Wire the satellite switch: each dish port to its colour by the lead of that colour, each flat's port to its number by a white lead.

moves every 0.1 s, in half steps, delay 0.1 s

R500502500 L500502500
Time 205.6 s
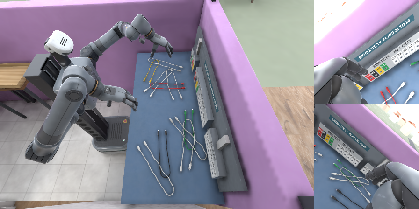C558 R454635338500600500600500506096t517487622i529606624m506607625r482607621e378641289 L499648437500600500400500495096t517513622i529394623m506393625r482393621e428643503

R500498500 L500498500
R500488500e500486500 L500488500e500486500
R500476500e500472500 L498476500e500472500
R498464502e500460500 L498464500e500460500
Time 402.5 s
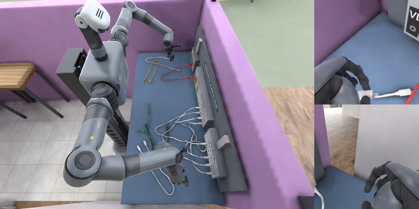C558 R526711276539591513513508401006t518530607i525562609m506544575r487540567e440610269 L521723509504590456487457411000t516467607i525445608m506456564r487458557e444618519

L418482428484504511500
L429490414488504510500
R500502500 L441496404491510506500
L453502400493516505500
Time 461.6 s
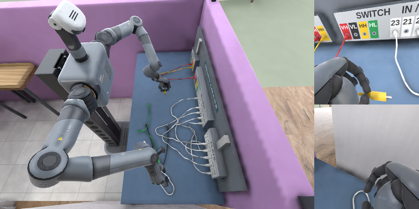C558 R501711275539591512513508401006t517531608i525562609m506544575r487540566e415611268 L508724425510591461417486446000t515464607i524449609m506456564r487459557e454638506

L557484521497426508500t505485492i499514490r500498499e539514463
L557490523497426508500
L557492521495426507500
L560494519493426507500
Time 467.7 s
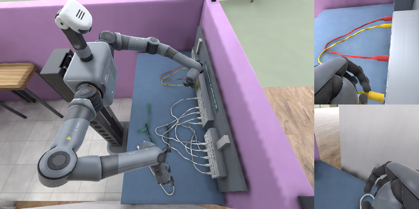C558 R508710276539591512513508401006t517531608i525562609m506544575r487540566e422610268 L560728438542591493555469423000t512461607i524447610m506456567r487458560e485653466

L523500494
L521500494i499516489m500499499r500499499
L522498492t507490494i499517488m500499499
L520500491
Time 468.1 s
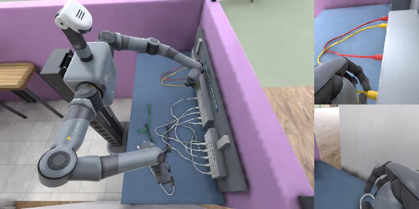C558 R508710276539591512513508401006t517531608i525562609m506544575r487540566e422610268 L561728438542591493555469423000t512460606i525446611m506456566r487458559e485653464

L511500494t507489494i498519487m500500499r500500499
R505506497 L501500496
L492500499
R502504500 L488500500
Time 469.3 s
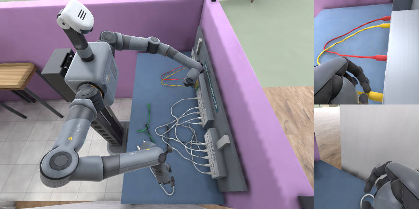C558 R509711276539591512513508401006t517531608i525562609m506544575r487540566e422610268 L560728438542590493555468423000t513461607i524448611m506455564r486457557e484653467

L496492497t504508501i501490500m500501508r500501506
L486476499t503507501i501491501m500500505r500501504
L468464496500498500500t500503500i500497500r500501503
R500502500 L438466482502486500500
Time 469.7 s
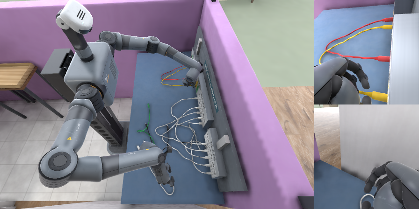C558 R508711276539591513513508401006t517531608i525562609m506544575r487540566e422610268 L558725437543590493555468423005t518469608i525438609m506457574r487459565e484652469

L412478467506472503500i500501500
L402490455508460503500
L404498450509454504500e503508484
L406504446507452505500e511496474
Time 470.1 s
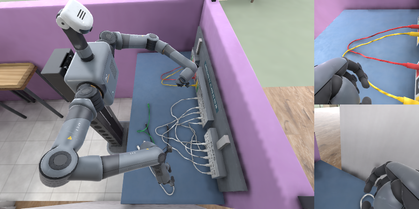C558 R508711276539591512513508401006t517531608i525562609m506544575r487540566e422610268 L542719432542590503568471433006t517470607i525438609m506457575r487460567e483652474

L406506446507452507500e513488472
L406510448507450507500e514488470
L406512446506450509500e514488466
L407514444506450509500e512490466
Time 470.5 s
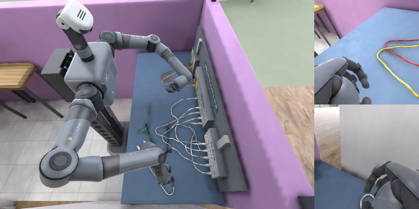C558 R508711275539591513513508401006t517531608i525562609m506544575r487540566e422610268 L522720421535591522588476459006t517470607i525438609m506457575r487460567e485650468

L407516444506448509500e503512474
L409518444504448509500
L411522445502448511500
L411524445502448511500
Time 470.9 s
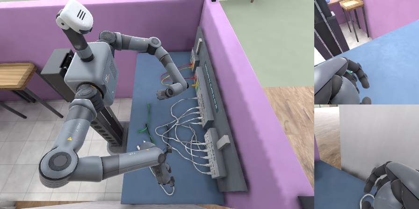C558 R508711275539591513513508401006t517531608i525562609m506544575r487540566e422610268 L501723410518591536598483493006t517470607i525438609m506457575r487460567e486652463

L413526445502448511500
L415532445500448510500
L420538451498450510500
L440540462499464508500
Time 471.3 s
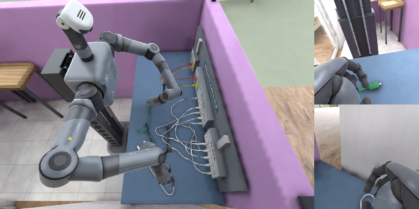C558 R508711275539591513513508401006t517531608i525562609m506544575r487540566e422610268 L482728399497591541595490531006t517470607i525438609m506457575r487460567e482663462

L462538477499480504500
L482526488500490502500
hold
L500502500498500500500
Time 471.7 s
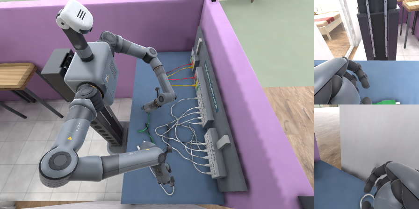C558 R508711276539591513513508401006t517531608i525562609m506544575r487540566e422610268 L472735393486591539588493548006t517470607i525438609m506457575r487460567e478669462

hold
hold
L503518515
L503532527
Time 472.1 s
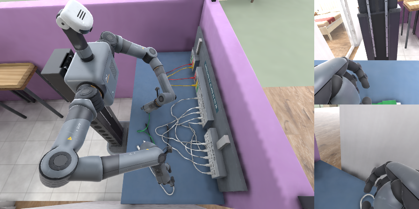C558 R508711276539591513513508401006t517531608i525562609m506544575r487540566e422610268 L472735393486591539587493548006t517470607i525438609m506457575r487460567e478669462

L503544527
L501548518500502500500
L501538508
L500524502
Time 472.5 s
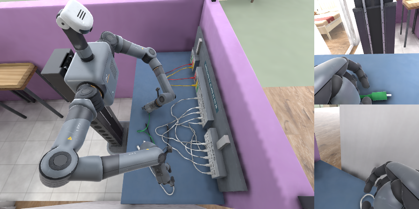C558 R508711276539591512513508401006t517531608i525562609m506544575r487540566e422610268 L472743398486591539588493548006t517470607i525438609m506457575r487460567e476671464

L500512500
Lt500499501
hold
hold
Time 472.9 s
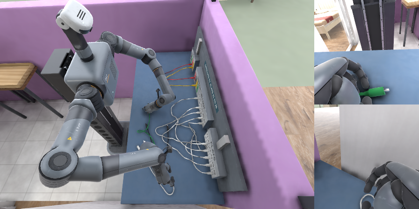C558 R508711275539591513513508401006t517531608i525562609m506544575r487540566e422610268 L473746398486591539588493547006t518470607i525438609m506457575r487460567e476672463

hold
hold
hold
hold
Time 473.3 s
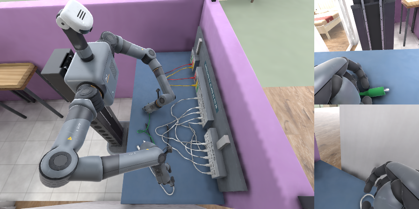C558 R508711276539591513513508401006t517531608i525562609m506544575r487540566e422610268 L473746398486591539588493547006t518470607i525438609m506457575r487460567e476672463

Lt499497501i499504500
Lt499496501
Li499505500
Li499505500
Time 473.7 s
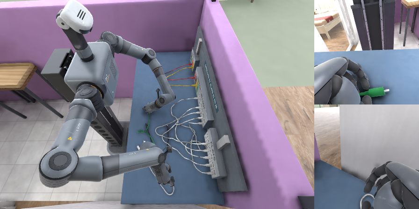C558 R508711276539591513513508401006t517531608i525562609m506544575r487540566e422610268 L473746398486591539588493547002t518468607i525441609m506457575r487460567e476672463

Lt499498500i499505500
Lt499498500i499505500
Lt500501500i500501499
Lt500494498i499507496m500500498r500500498
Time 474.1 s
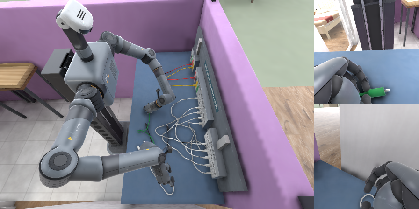C558 R508711276539591513513508401006t517531608i525562609m506544575r487540566e422610268 L473746398486591539588493547000t518466607i525446609m506457575r487460567e476672463

Lt501488495i499512492m500500497r500500497
Lt502485494i499514491m500500497r500500497
L498498502m500500497r500500497
L495480503m500500497r500500497
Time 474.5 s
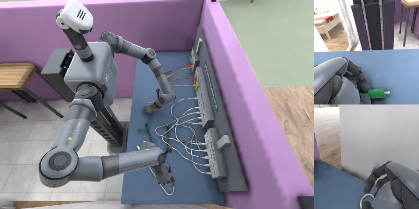C558 R508711276539591513513508401006t517531608i525562609m506544575r487540566e422610268 L473746398486591539588493547000t517465606i524448608m506457573r487460564e476672463

L489460514t503487494i499512492m500500497r500500497
L476446544500504500500t502491496i499509495m500500497r500500497
L466446575502508500500t502494498i499507497m500500497r500500497
L467454591504516501500t503492497i499508495m500500497
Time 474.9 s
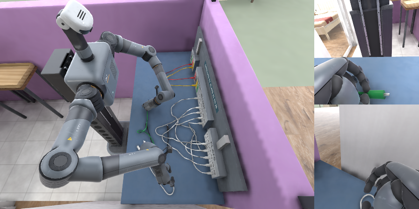C558 R508711275539591513513508401006t517531608i525562609m506544575r487540566e422610268 L470738402487591539588493546000t516464607i524448608m506456569r487460561e476669470

L472464598506524501500t503489495i499510493m500500497r500499498
R500502500 L479470602508528501500t503488494i499512492m500500497
L487476603512528502500t504486493i499513491m500499498r500499499
L495478605516530501500t504485492i499514490r500499499
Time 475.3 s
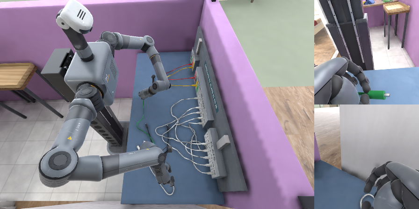C558 R508711276539591513513508401006t517531608i525562609m506544575r487540566e422610268 L464729423494590543594491532000t515463607i524448609m506456565r487459558e472660486

L501482606516532499500m500499499r500499499
L509484607519532497500r500499499
L515486606519534497500t505488494i499512492
L525488604517534495500t504491496i499509494m500500501r500500501
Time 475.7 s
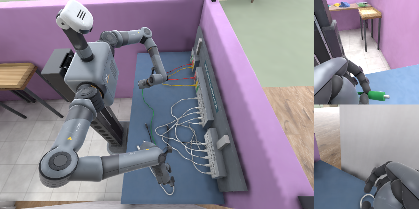C558 R508711276539591513513508401006t517531608i525562609m506544575r487540566e422610268 L464725446506584553599488509000t514463607i524449609m506455563r486458557e469651496

L534490602515534495500t504494498i500507496m500500502r500501502
L543490599511536496500t504497499i500504498m500501504r500501503
L549492597507536497500m500501504r500501503
L558494594502536498500m500501504r500501503
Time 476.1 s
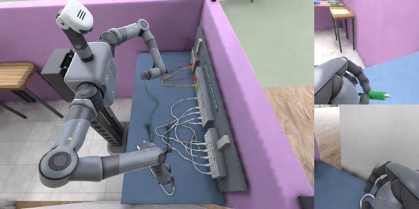C558 R508711275539591513513508401006t517531608i525562609m506544575r487540566e422610268 L472721468523578558597485482000t515464607i524448609m506455566r487458558e464641503

L565496587500536502500t502495498i499505497
L573496581497534504500t502494498i499506497
L580498576493534505500t502493497i499506496
L583498570490532508500
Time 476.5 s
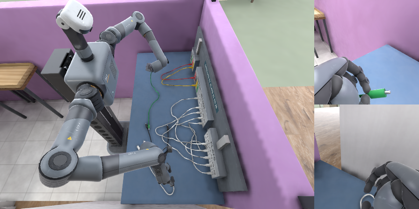C558 R508711276539591513513508401006t517531608i525562609m506544575r487540566e422610268 L486720486536579550590485458000t516464608i524448609m506457569r487459561e457631509

L586500565492532511500t503492496i500508495m500500499
L591502558492532511500
L596506554492530509500t503491496r500499499
L597506546494528509500t503490495i499509494m500499499
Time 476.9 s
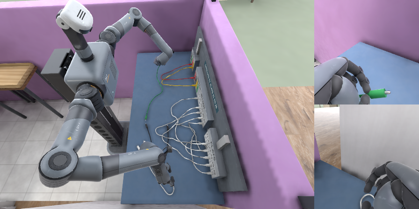C558 R508711276539591513513508401006t517531608i525562609m506544575r487540566e422610268 L504720500540585535578488439000t516464608i524449609m506456569r487459561e454627511

L600508541495528507500
L604510533495528505500t503489495i499510493m500500499r500500499
L605514528497526504500
L604518519500522502500t503488494i499511492m500500499r500500499
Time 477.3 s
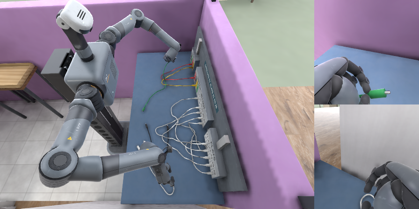C558 R508711276539591513513508401006t517531608i525562609m506544575r487540566e422610268 L526721509540589523565490425000t516464608i524449609m506456568r487458560e459629508

L597522512500518500500
L577522502t504487494i499512492m500500498r500500499
L549520497
L523512496t504489495i499511493m500500499
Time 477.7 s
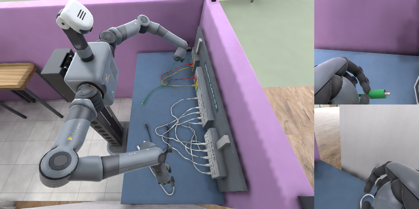C558 R509711276539591512513508401006t517531608i525562609m506544575r487540566e422610268 L546725512541589517555491417000t515463607i524449609m506456566r487458559e468635500

Lt503492497i499508495
Lt503495498i500506497m500500501
Li500505497m500500502r500500501
hold
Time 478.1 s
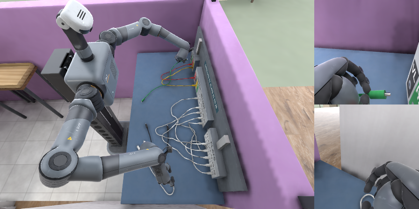C558 R508711276539591513513508401006t517531608i525562609m506544575r487540566e422610268 L549726511542589517555490417000t515464608i524449610m506456566r487458559e470637498

L506504499502502502500i500506496
L519504497502508509500t503493497
L529506495504510511500i500507495m500500499r500500499
L527506497504510511500
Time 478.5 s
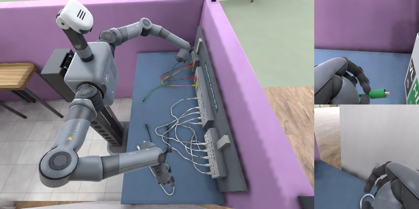C558 R508711276539591513513508401006t517531608i525562609m506544575r487540566e422610268 L550727511540590517553493416000t515464608i524448610m506456567r487458560e472638497

L519506497505508507500t503492496i499508495m500500497r500499498
L508502499
L502502500500500500500
hold
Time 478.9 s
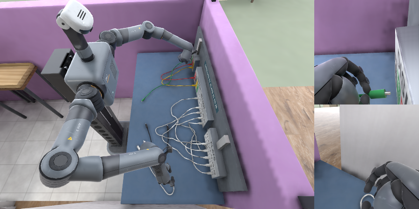C558 R509711275539591513513508401006t517531608i525562609m506544575r487540566e422610268 L555727510536592518549498413000t515464608i524449610m506456565r487458558e475640492

hold
hold
L504502501499506504500
L510502502499510508500
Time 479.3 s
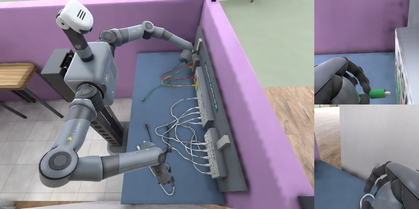C558 R508711276539591513513508401006t517531608i525562609m506544575r487540566e422610268 L555727511535592517549498413000t515464608i524449610m506456564r486457558e475640492

L510510502499508506500
L506518501
L502516500
L502508500
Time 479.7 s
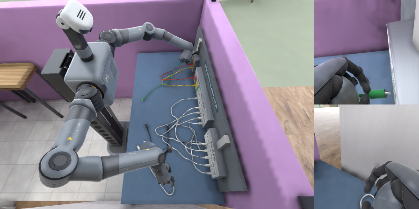C558 R508711276539591513513508401006t517531608i525562609m506544575r487540566e422610268 L556730511533593515545499411000t515464608i524449610m506456564r486457558e476642490

L500504500
hold
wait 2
L504502501
L506500499
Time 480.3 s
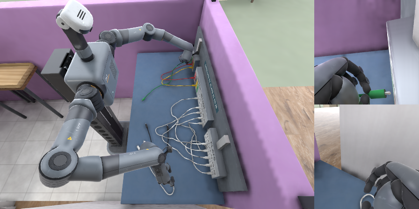C558 R508711276539591513513508401006t517531608i525562609m506544575r487540566e422610268 L556730511533593515545499411000t515464608i524449610m506456564r486457558e476642490

L508500499
L508502499
L510502500
L511500498t503491496i499509494m500499499r500500499
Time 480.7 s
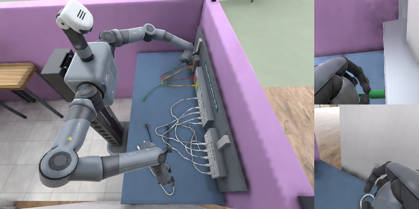C558 R508711276539591513513508401006t517531608i525562609m506544575r487540566e422610268 L558730511533593515545499411000t515464608i524449610m506456564r486457558e477643489

L509498498500502498500t504490495i499510493
L509496498501502496500t504488494i499512492
L509492498501504494500t504487493i499513491
R500502498 L511490496501504494500t505485492i499514490
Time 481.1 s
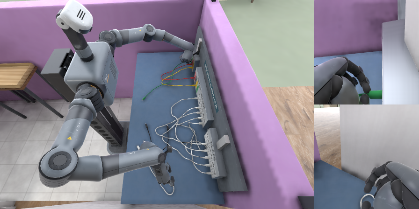C558 R508711276539591513513508401006t517531608i525562609m506544575r487540566e422610268 L558730512534593516545499411000t515463608i524448610m506455563r486457557e477643488

L511490494501504494500t505484491i499516488
R500504498 L512490492501504494500
hold
L512496490
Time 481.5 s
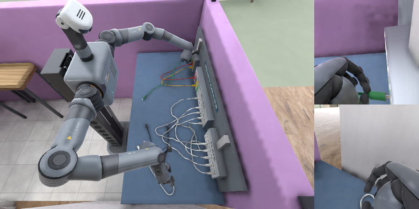C558 R508710276539591512513508401006t517531608i525562609m506544575r487540566e422610268 L558728512537591516543498410000t514462608i524448610m506455563r486457557e476642490

hold
hold
L517500485
L522498482
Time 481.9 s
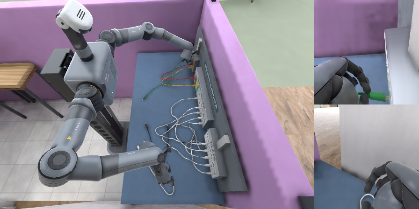C558 R508710276539591512513508401006t517531608i525562609m506544575r487540566e422610268 L558728512537591516543498410000t514462608i524448610m506455563r486457557e476641491

L524498478
L527498476
L531498477
L530500481
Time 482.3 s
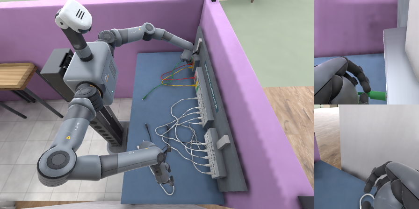C558 R508710276539591512513508401006t517531608i525562609m506544575r487540566e422610268 L559727511538591516544498410000t514461608i524447610m506455563r486457557e477642489

L532500482
L534498482
R507508497 L536498480
R507508495 L535498478
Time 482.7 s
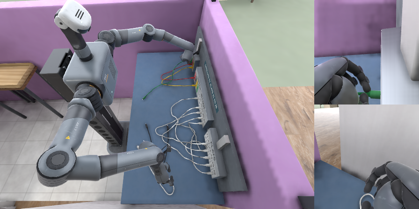C558 R507710276539591513513508401006t517531608i525562609m506544575r487540566e422610269 L560728511537591517544499410000t514461608i524446610m506455563r486457557e478643487

L524500482498506498500
L513500486
R507508495 L504500489
L496500489
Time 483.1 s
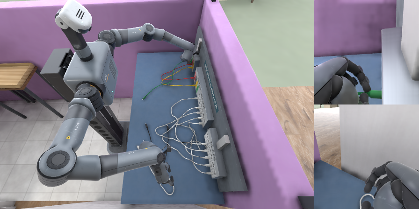C558 R508710276539591513513508401006t517531608i525562609m506544575r487540566e422610269 L560728510538591516544498410000t514460608i525446610m506455563r486457557e477642488

L496500487
R502504500 L498500491
L499500492
R504502501 L497500493
